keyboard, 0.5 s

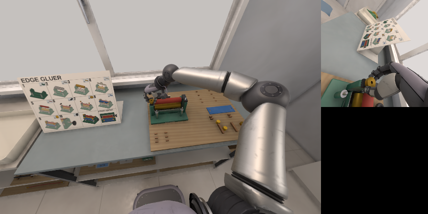R -50 411 407, 2 100 0, -94 2 34, 19, tips 12 22 105, 20 53 106, 5 54 106, -8 35 48. Base. Head -8 49. Camera 1331, 0 75 66, 100 0 0

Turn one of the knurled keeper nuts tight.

> e51 x15 thumb 0 -1 0 ring 0 1 -1
